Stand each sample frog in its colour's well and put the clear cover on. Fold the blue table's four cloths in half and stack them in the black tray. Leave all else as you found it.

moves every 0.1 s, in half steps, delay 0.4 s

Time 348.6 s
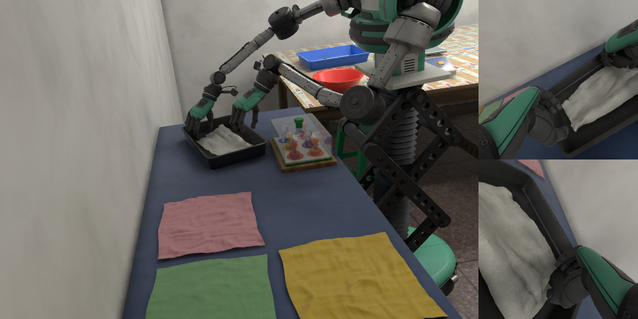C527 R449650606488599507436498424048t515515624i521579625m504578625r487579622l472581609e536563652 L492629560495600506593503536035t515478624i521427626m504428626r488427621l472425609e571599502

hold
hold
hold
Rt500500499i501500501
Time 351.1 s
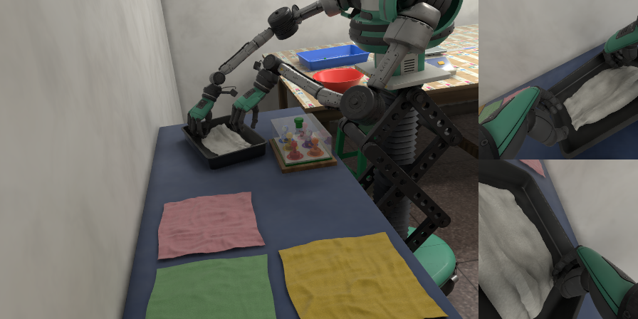C527 R448650605489599508435499424000t515546620i521553623m504554622r487553622l473556609e536563651 L491629560495600506593503536035t515478624i521427626m504428626r488427621l472425609e571599502

Rt500496501i500508502
hold
hold
Rt501499500
Rt501500500
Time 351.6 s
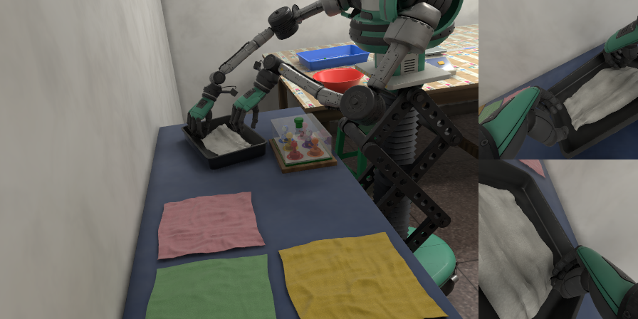C527 R449650605489599508435499424006t515537624i521557625m504558625r487559622l473561609e536563652 L492629560495600506593503536035t515478624i521427626m504428626r488427621l472425609e571599502

R500500500
R500498500
R500490500i500501501
R500484500
R500474500i500498500
R500470500i500497499
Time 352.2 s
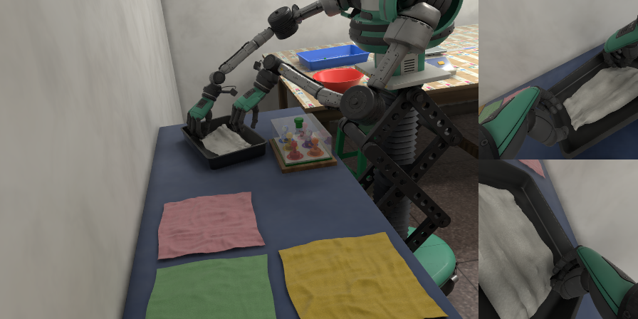C527 R448649605489599508435499424009t515535624i521561626m504558625r487559622l473561609e536563652 L491629560495600506593503536035t515478624i521427626m504428626r488427621l472425609e571599502

R500464500
R502460502
R503460505498504498500
R503466507495508495500
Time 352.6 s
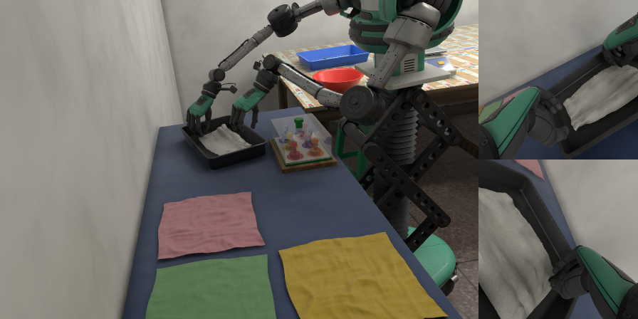C527 R448646605489599508435499424009t515535624i521560626m504558625r487559622l473561609e536561653 L491629560495600506593503536035t515478624i521427626m504428626r488427621l472425609e571599502

R505472509493512493500
R505470509493512493500
R506470511493512491500e504476515
R506470511493512491500
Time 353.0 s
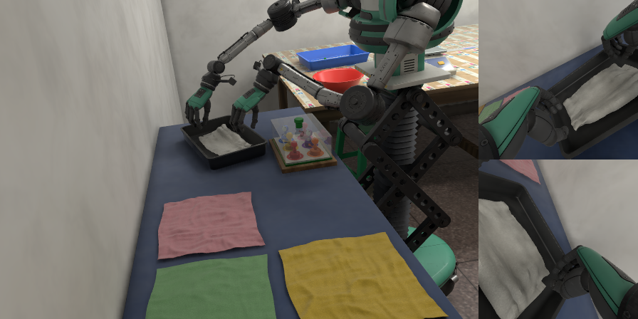C527 R449639606490599508434499425008t515535624i521559626m504558625r487559622l473561609e536556657 L491629560495600506593503536035t515478624i521427626m504428626r488427621l472425609e571599502

R506472511495512493500
R507478509495510495500
R505482507497506495500
R501486504497504495500
